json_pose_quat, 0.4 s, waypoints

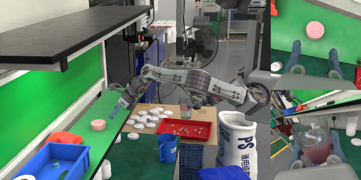R 443 -37 265, 50 86 0, 86 -50 0, 70. L 560 447 382, 63 23 -74, 34 -94 0, 72. Base. Camera -236 1458 937, 53 -78 -33, -84 -55 -4
{"right": {"position": [0.443, -0.037, 0.265], "rotation": [0.354, -0.613, -0.352, -0.613], "gripper": 0.070}, "left": {"position": [0.560, 0.447, 0.382], "rotation": [0.063, -0.919, -0.164, -0.352], "gripper": 0.072}, "base": [0.000, 0.000, 0.000]}

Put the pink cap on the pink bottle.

{"right": {"position": [0.432, 0.025, 0.281], "rotation": [0.324, -0.627, -0.324, -0.630], "gripper": 0.032}, "left": {"position": [0.607, 0.468, 0.357], "rotation": [0.064, -0.919, -0.164, -0.352]}}
